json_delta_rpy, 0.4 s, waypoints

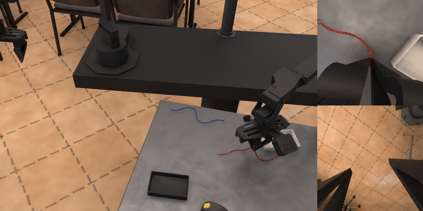R 309 -734 191, -3 -4 -100, -2 100 -4, 66. L 460 63 35, -1 0 -100, -47 88 1, 3. Camera 1063 -149 760, -72 -9 -69, -12 99 -1

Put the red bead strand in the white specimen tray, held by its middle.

{"right": {"position": {"x": 0.0, "y": 0.1, "z": -0.1}}, "left": {"position": {"x": -24.1, "y": 32.7, "z": 117.7}, "rotation": {"roll": -0.3, "pitch": -0.5, "yaw": 0.2}, "grip": 0.01}}
